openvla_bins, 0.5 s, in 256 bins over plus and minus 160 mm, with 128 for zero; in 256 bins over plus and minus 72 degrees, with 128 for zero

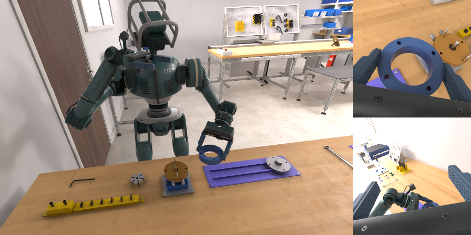R -60 -195 635, 91 23 -35, -42 45 -78, 110. L 135 138 695, -41 85 -33, -85 -22 48, 95. Base. Camera 604, -4 -87 -48

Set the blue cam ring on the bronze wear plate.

128 128 128 128 128 128 255 44 133 111 128 128 128 198 128 128 128
